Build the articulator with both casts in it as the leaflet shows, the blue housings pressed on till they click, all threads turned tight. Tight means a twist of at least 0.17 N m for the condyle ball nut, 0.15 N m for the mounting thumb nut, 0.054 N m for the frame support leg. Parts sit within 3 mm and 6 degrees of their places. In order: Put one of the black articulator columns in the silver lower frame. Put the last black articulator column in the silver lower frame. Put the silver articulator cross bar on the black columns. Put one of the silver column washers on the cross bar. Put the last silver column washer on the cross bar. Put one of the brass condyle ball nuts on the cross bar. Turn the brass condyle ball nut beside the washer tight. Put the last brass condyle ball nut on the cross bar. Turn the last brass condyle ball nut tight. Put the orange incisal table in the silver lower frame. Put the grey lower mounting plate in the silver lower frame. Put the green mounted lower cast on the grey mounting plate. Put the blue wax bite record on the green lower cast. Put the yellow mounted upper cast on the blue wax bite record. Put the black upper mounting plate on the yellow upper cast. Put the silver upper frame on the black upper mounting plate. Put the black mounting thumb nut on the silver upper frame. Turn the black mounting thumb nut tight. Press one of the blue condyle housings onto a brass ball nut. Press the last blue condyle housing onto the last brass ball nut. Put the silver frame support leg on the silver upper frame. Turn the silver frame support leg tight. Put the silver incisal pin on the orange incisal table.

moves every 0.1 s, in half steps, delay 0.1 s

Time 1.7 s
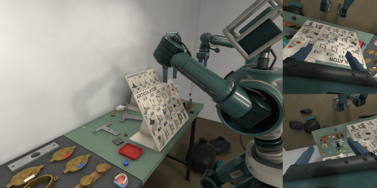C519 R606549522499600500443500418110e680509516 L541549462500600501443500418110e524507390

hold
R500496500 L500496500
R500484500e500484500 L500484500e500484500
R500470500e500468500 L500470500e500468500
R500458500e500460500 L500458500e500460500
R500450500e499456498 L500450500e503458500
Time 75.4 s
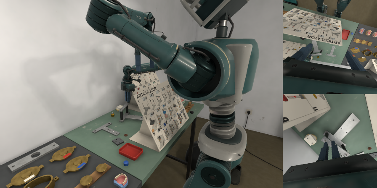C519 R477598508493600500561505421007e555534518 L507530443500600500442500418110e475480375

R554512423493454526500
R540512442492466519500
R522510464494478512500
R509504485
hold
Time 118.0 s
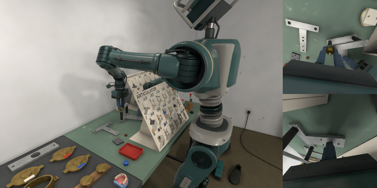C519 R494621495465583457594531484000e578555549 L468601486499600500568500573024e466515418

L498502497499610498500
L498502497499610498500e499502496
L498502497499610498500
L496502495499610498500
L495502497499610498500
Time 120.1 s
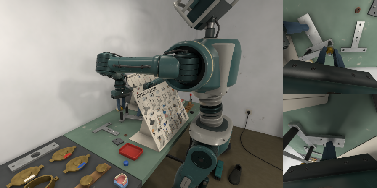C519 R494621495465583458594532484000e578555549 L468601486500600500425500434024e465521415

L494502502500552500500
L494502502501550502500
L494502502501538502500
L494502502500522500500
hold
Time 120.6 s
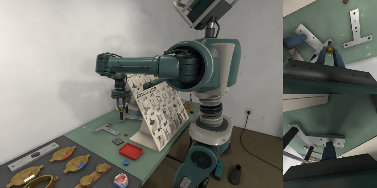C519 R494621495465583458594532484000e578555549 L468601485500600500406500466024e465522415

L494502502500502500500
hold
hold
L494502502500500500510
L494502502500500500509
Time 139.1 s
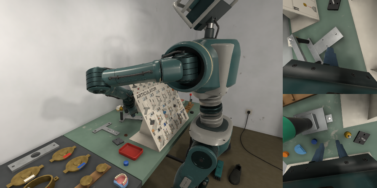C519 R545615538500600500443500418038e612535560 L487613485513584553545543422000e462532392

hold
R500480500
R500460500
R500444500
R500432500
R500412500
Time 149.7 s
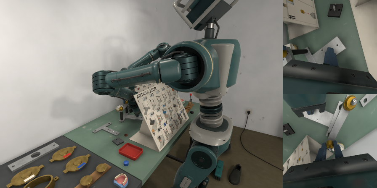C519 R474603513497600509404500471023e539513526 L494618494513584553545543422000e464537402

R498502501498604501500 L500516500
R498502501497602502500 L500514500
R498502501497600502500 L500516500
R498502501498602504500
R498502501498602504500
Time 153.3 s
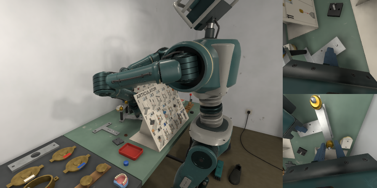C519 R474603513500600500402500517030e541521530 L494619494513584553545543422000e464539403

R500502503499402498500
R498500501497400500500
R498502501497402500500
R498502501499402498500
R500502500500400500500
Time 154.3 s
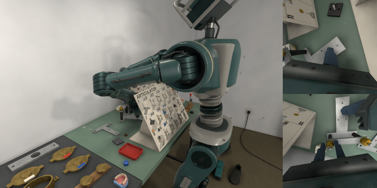C519 R474603513500600500493500400030e542524531 L494619494513584553545543422000e464539403

R500502503500502500470
hold
R498502501500500500500
hold
R498502501500524500500
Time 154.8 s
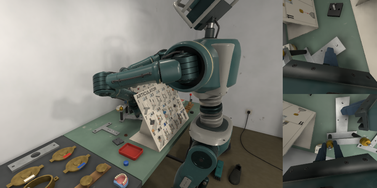C519 R474603513500600500493500400023e542524531 L494619494513584554545543422000e464539403

R498502501500566500500e498490497
R498502501501592502500
R498502501501600502500
R498502501503602500500
R498502501502602499500
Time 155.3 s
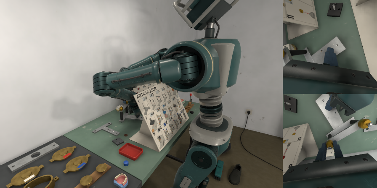C519 R474603513500600500436500423023e542523531 L494619494512584553545543422000e464539403

R498502501501604502500
R498502501503604500500
R498502501500602500500e495488494 Le502510503
R498502501500600500500
R498502501501602502500
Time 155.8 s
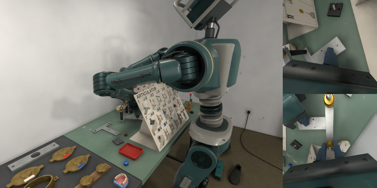C519 R474603513500600500401500511023e541521530 L494619494512584553545543422000e464539403

R498502501501602502500
R498502501501602502500
R498502501503602500500
R497502502503602500500
R497502502501604502500
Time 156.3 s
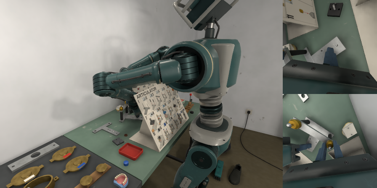C519 R474603513500600500453500588023e541519529 L494619494512584553545543422000e464539403

R497502502501602502500e497484492
R497502502503602500500
R497502502503602500500
R497502502503602500500
R498502504503580500500
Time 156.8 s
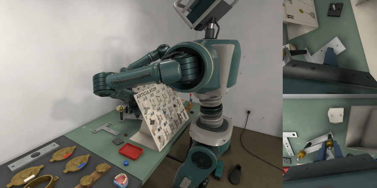C519 R474603513500600499547501588023e540516527 L494619494512584553545543422000e464539402

R498502504503536500500
R498502504503508500500
hold
hold
R498502504502500499510
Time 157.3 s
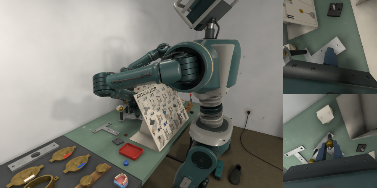C519 R474603513500600499576501565023e539515527 L494619494512584554545543422000e464539402

R498502504502500499507
hold
hold
R500502500500476500500
R500502500500434500500
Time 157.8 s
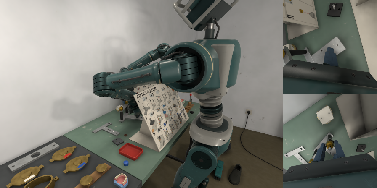C519 R474603513500600500574500567030e539515526 L494619494512584553545543422000e464539402

R498502501499406498500
R498502501499398498500
R498500501499398498500
R498502501499398498500
R500502503497398500500
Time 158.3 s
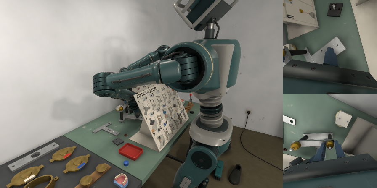C519 R474603513500600500494500600030e540518528 L494619494512584553545543422000e464539402

R498502501497398500500e502502503
R498502501499398498500
R498500501500398500500
R498502501499398498500
R498502501499396498500
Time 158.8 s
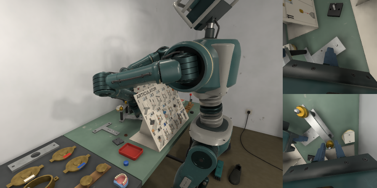C519 R474603513500600500409500543030e541520529 L494619494512584553545543422000e464539402

R498502501497396500500
R500502503497398500500
R498502501499400498500
R498502501500398500500
R500500500499398498500
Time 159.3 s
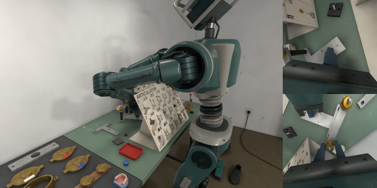C519 R474603513500600500410500457030e542522530 L494619494512584553545543422000e464539403

R500502500499398498500
R498502501499398498500e499500498
R500502503499398498500
R498500501500422500500
R498502501500462500500
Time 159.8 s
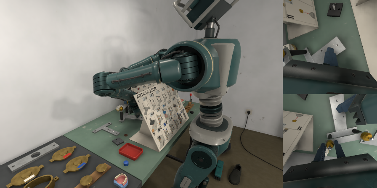C519 R474603513500600500484500401030e542523531 L494619494512584554545543422000e464539403

hold
hold
R498502501500502500470
hold
hold
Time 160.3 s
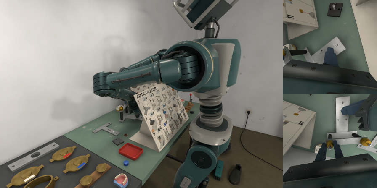C519 R474603513500600500493500400023e542524531 L494619494512584553545543422000e464539403

hold
R498502501500524500500
R498502501500564500500
R498502501500592500500
R498502501501602502500
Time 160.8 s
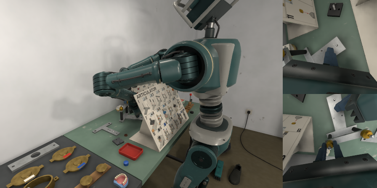C519 R474603513500600500461500408023e542524531 L494619494512584553545543422000e464539403

R498502501501604502500
R498502501501602502500e495490497
R498502501501602502500
R498502501501602502500
R498502501500602500500
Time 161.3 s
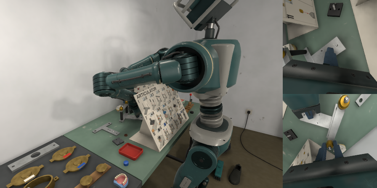C519 R474603513500600500400500491023e541521530 L494619494512584553545543422000e464539402

R498502501500602500500
R498502501501602502500
R498502501503602500500e494488492
R498502501503602500500
R498502501501602502500
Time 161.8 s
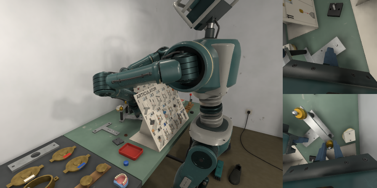C519 R474603513500600500429500571023e541520529 L494619494512584553545543422000e464539403

R497502502501604502500
R497502502501602502500
R497502502503602500500e495486491
R497502502503602500500
R497502502503602500500
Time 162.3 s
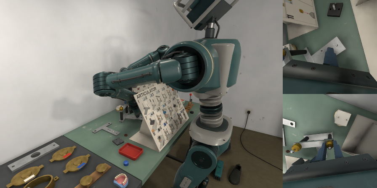C519 R474603513500600499530501595023e540517528 L494619494512584554545543422000e464539403

R497502502503602500500
R497502502503578500500
R498502504503536500500
hold
hold
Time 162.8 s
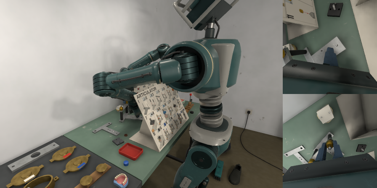C519 R474603513500600499576501565023e540515527 L494619494512584554545543422000e464539403

R498502504502500499510
R498502504502500499507
hold
hold
R500502500500492500500
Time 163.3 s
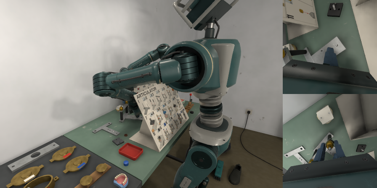C519 R474603513500600500576500565030e539515527 L494619494513584553545543422000e464539403

R498502501500456500500
R498502501500418500500
R498502501499400498500
R500502500499398498500
R498500501499398498500
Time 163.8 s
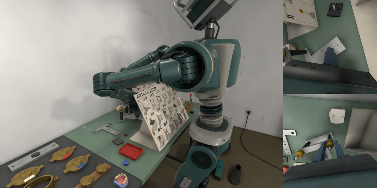C519 R474603513500600500514500599030e540518528 L494619494513584553545543422000e464539403

R498500501499398498500e501504502
R498502501497400500500
R498502501497398500500
R500502503499396498500
R498502501500396500500
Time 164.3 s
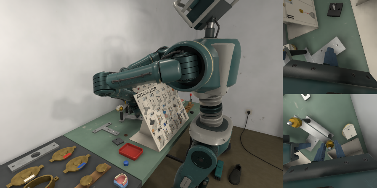C519 R474603513500600500432500573030e541519529 L494619494512584553545543422000e464539403

R498502501499398498500
R500502503499400498500
R498502501497400500500
R498502501499398498500
R498502501499398498500e499500498
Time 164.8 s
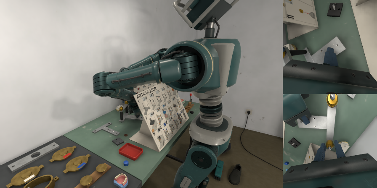C519 R474603513500600500401500485030e542522530 L494619494512584553545543422000e464539403

R500502500499398498500
R500500500499398498500
R498500501497398500500
R498502501497398500500
R498502501500406500500
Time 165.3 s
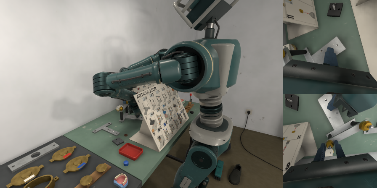C519 R474603513500600500458500409030e542523531 L494619494512584553545543422000e464539403

R498502501500442500500
R498502501500480500500
hold
R500502503500500500470
hold
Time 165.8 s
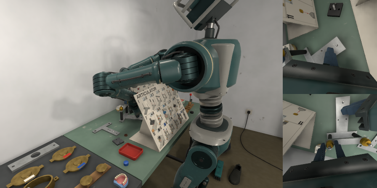C519 R474603513500600500493500400030e542524531 L494619494513584553545543422000e464539403

hold
hold
R498500501500508500500
R498500501500544500500
R498500501500582500500
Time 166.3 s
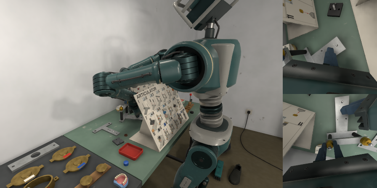C519 R474603513500600500486500401023e542524531 L494619494513584553545543422000e464539402

R498500501500600500500
R498500501502602499500e495490494
R498500501503602500500
R498500501503600500500
R498500501500602500500
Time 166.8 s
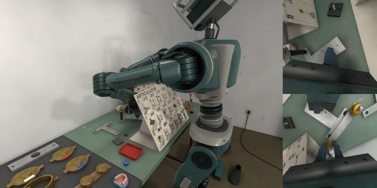C519 R474603513500600500412500453023e542523530 L494619494512584553545543422000e464539402

R498500501501604502500
R498500501503602500500e496490495
R498502501500602500500
R498502501501602502500
R498502501501600502500e495488494
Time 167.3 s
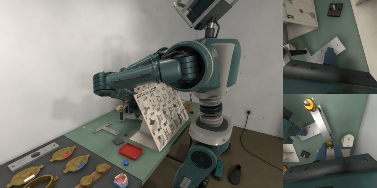C519 R474603513500600500417500556023e541521530 L494619494512584554545543422000e464539403

R498502501501602502500
R498502501501604502500
R497502502503604500500
R497502502503602500500
R497502502503602500500
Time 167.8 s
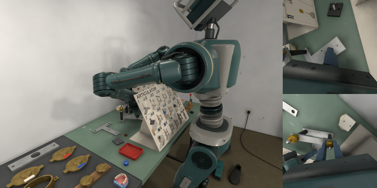C519 R474603513500600499501501600023e540518528 L494619494512584553545543422000e464539402

R497502502504602502500
R497502502504602502500
R497502502503594500500e494486489
R498502504502558499500
R498502504502522499500
